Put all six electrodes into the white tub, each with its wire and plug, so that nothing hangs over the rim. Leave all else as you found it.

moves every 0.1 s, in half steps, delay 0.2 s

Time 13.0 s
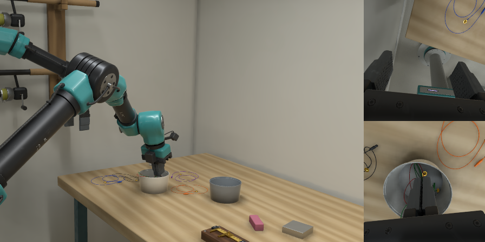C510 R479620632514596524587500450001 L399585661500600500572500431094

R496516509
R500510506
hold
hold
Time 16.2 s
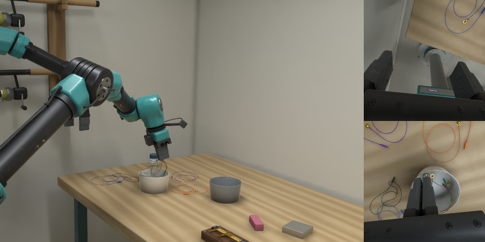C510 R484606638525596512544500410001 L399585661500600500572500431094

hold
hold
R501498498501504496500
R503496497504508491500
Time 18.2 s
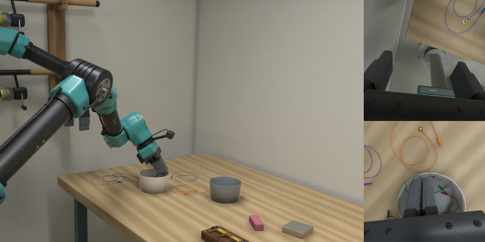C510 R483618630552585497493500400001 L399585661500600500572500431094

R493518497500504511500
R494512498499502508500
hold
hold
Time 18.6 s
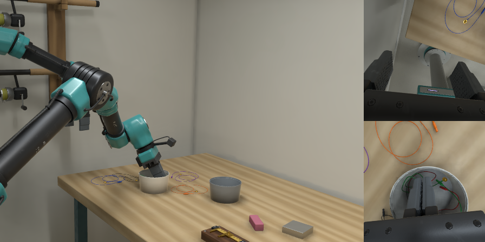C510 R481622630544590496490500401001 L399585661500600500572500431094

hold
hold
R500500500500500500511
hold
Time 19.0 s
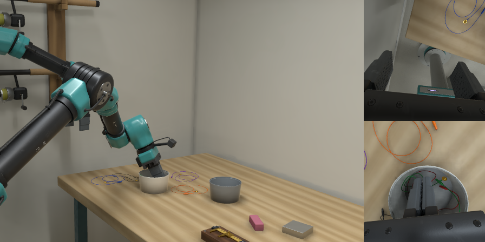C510 R481622630544590496490500401001 L399585661500600500572500431094

hold
hold
hold
hold
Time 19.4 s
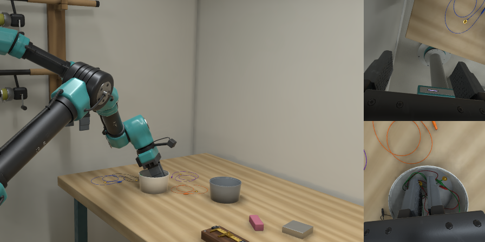C510 R481622630544590496490500401012 L399585661500600500572500431094

R500486500
R502466501500500500540
R506438500500496500540
R516426497499488502540
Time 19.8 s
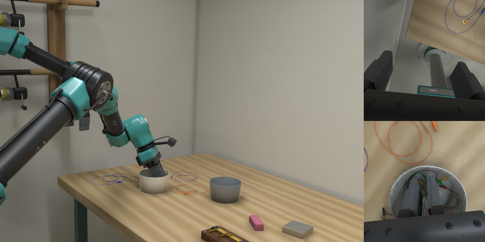C510 R481620630544590496490500401012 L399585661500600500572500431094

R538452495497468507540
R562496496496450511534
R570522495495442513500
R570526495496440511500
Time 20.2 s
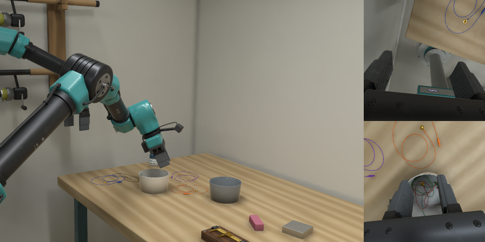C510 R488609629540591502508499400045 L399585661500600500572500431094

R566528495496444511500
R562530494496446511500
R555538495496450509500
R551544496497456507500
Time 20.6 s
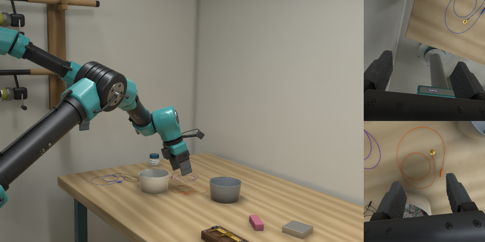C510 R503615628528595514549498413066 L399585661500600500572500431094

R535552498498470506500
R517548500499486504500
R506536500
R502520501
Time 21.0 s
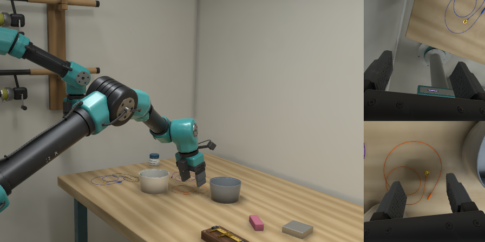C510 R512626628518597519572500431066 L399585661500600500572500431094

R499508502
hold
R500500500
hold
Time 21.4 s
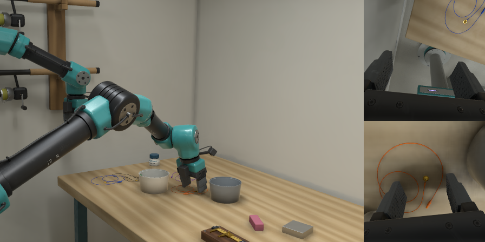C510 R512629628518597519572500431066 L399585661500600500572500431094

hold
R500504500
R500508500
R500510500
R500508500
R500510500
R500510500
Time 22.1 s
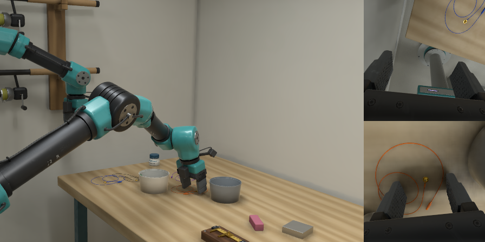C510 R512631628518597519572500431066 L399585661500600500572500431094

R500510500
R500500500
hold
hold
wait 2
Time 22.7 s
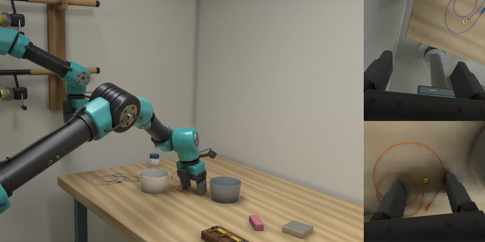C510 R512632628518597518572500431066 L399585661500600500572500431094

hold
R500502500
R500502500500500500460
R500502500500500500460
R500502500500500500460
R500502500500500500460
R502502501500500500460
hold
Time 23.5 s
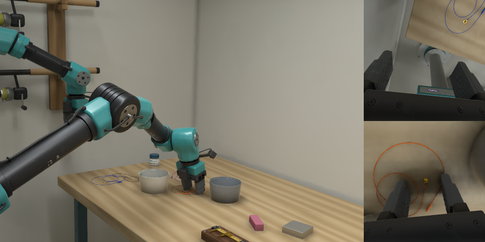C510 R512632628518597518572500431043 L399585661500600500572500431094

hold
hold
hold
hold
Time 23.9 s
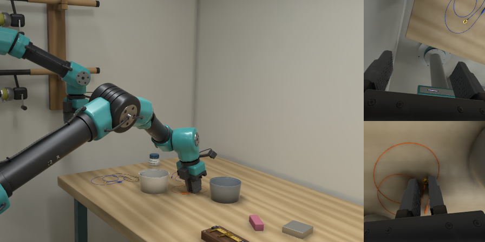C510 R512632628518597518572500431007 L399585661500600500572500431094

hold
hold
R500502500500500500497
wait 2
R500502500
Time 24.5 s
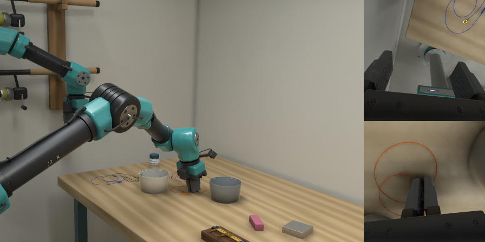C510 R512632628518597518572500431001 L399585661500600500572500431094

hold
hold
R500496500
R500482500
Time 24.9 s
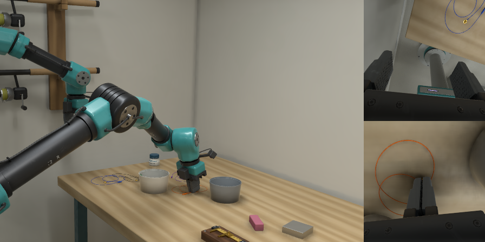C510 R512632628518597518572500431001 L399585661500600500572500431094

R499460497
R497442497
R497442497
R498460499
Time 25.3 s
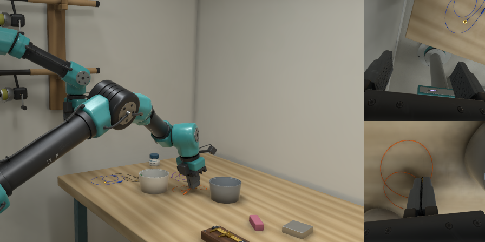C510 R512624627518597518572500431001 L399585661500600500572500431094

R500478500
hold
hold
hold
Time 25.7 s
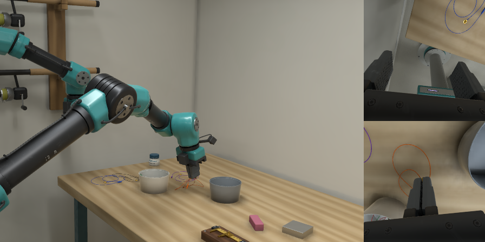C510 R512618627518597518572500431001 L399585661500600500572500431094

hold
hold
hold
hold
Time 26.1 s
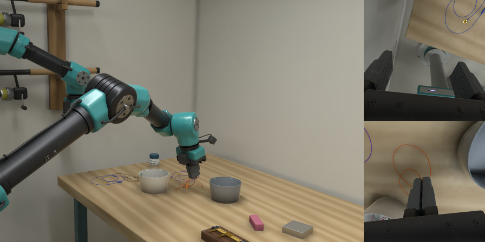C510 R512618627518597518572500431001 L399585661500600500572500431094

hold
hold
hold
hold
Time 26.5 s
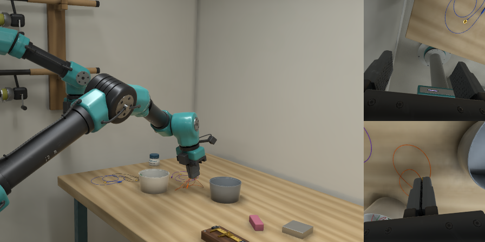C510 R512618627518597518572500431001 L399585661500600500572500431094

hold
hold
hold
hold
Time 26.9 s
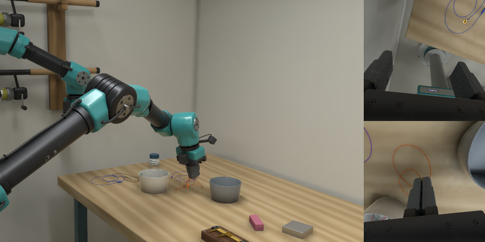C510 R512618627518597518572500431001 L399585661500600500572500431094

hold
hold
R498484499501498498500
R496466500503496499500
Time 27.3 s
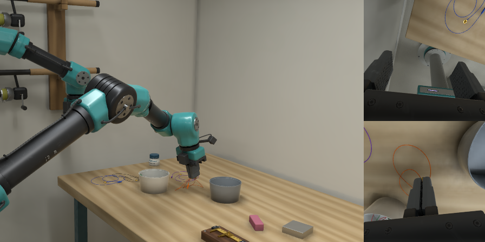C510 R512618627518597518572500431001 L399585661500600500572500431094

R489438502502492501500
R485416505500490500500
R481400506500488500500
R479402505500488500500
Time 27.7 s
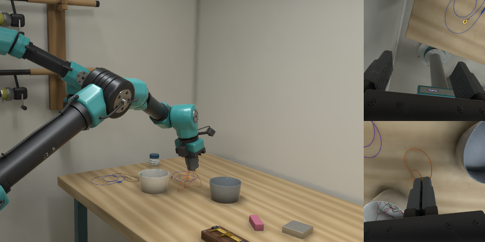C510 R510606628517596520576500435001 L399585661500600500572500431094

R470404506500488500500
R458418510500488500500
R437446513500488500500
R424474514500490500500
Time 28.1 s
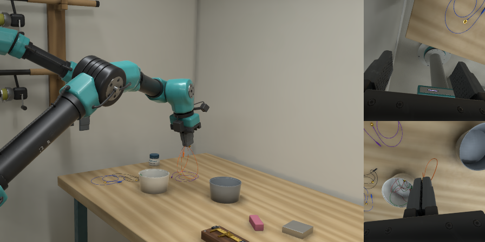C510 R503585629515596522581500442001 L399585661500600500572500431094

R419490516500492500500
R421498517500492500500
R430518514500492500500
R447538510502494501500
